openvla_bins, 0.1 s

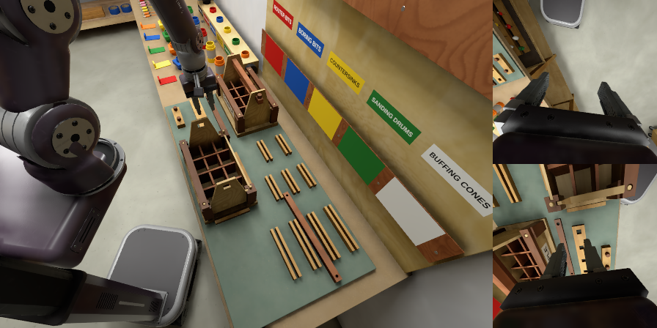R -134 -184 748, 4 54 84, -92 35 -18, 35. L -613 -286 645, 0 55 83, -99 -11 7, 94. Base. Camera 679, 0 -55 -83

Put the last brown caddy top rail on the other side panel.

130 123 146 128 129 128 98 128 128 128 128 128 128 255 128 128 128
